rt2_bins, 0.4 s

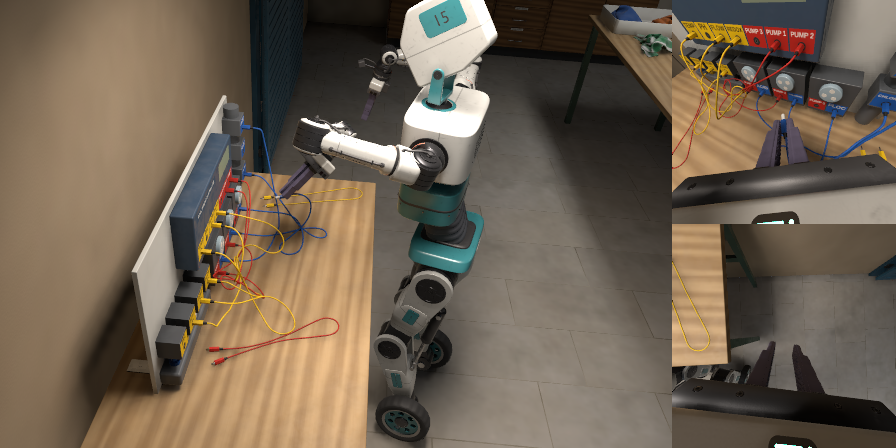R 415 -439 191, 25 2 -97, 10 -100 0, 32. L 463 210 200, 51 55 -67, 73 -68 0, 11. Base. Camera -196 1679 1274, 25 -76 -59, -93 -35 6

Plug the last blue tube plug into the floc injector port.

0 128 128 128 128 128 128 191 167 82 149 127 129 90 254 128 128 128
